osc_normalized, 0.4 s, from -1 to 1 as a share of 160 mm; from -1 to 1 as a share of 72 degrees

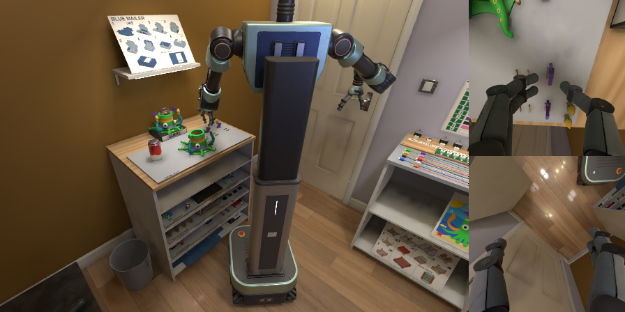R 426 -591 1077, 0 0 -100, 0 100 0, 126, tips 0 -75 146, 12 74 147, -12 74 147. L 527 330 946, -1 -1 -100, 74 67 -1, 34, tips 0 30 145, 12 -21 147, -12 -22 147. Base. Camera -962 260 1625, 84 -6 -54, -7 -100 1

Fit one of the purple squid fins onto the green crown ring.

[-0.002, 0.000, 0.002, 0.000, 0.000, 0.000, -1.00, 0.000, 0.000, 0.000, 0.000, 0.000, 0.000, 0.000, 0.000, 0.000, 0.040, 0.001, -0.027, 0.000, 0.000, -0.012, 0.71, 0.000, -0.027, -0.006, 0.000, 0.025, -0.006, 0.000, 0.027, -0.009, 0.000, 0.000, 0.000]
